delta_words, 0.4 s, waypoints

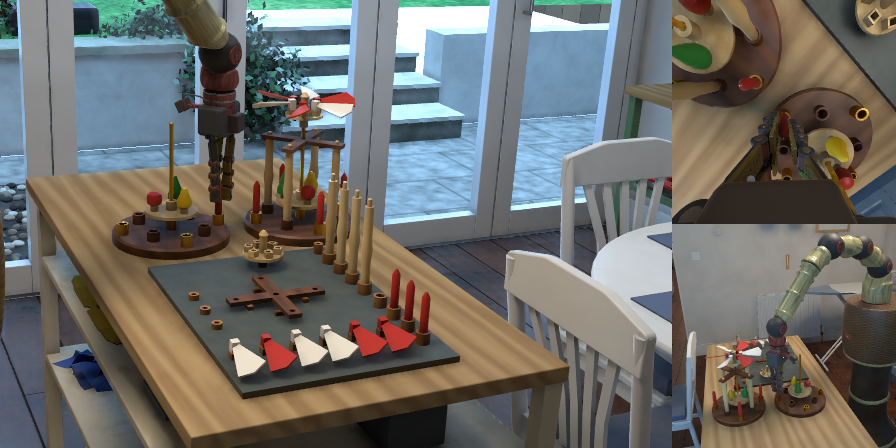R -200 672 2050, 0 100 0, -34 0 -94, 12. Base. Camera 1561, 2 33 94, 100 -5 0

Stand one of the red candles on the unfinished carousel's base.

R down 8 near 1 tipaway 0 close 4 B500500500
